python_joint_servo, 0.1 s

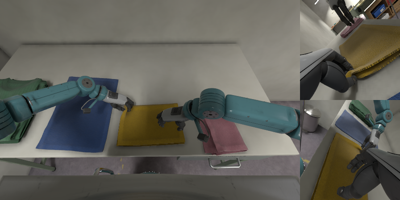R joints 48 44 -77 121 50 -56 4, 333 -86 888, -3 -8 -100, 34 94 -9, 52, tips 15 13 124, 21 80 125, 4 80 125. L joints 55 36 -82 70 118 -44 -84, 450 123 816, 1 -18 -98, -4 98 -18, 5, tips 17 -41 120, 21 -61 124, 4 -61 123. Torso joints 382. Base. Head 0 57. Camera 114 0 1425, 54 0 -84, 0 -100 0
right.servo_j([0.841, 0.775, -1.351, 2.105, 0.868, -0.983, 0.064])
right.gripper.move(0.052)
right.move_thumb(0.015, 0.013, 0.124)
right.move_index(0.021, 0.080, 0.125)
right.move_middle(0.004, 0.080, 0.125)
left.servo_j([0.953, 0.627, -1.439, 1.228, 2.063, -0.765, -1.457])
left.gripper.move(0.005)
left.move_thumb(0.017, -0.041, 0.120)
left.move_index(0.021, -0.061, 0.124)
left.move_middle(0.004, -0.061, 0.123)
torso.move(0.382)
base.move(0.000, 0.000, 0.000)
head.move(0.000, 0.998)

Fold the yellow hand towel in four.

right.move_index(0.021, 0.081, 0.125)
left.servo_j([0.940, 0.621, -1.422, 1.215, 2.080, -0.771, -1.483])
left.gripper.move(0.000)
left.move_thumb(0.017, -0.048, 0.119)
left.move_index(0.021, -0.052, 0.121)
left.move_middle(0.004, -0.058, 0.123)
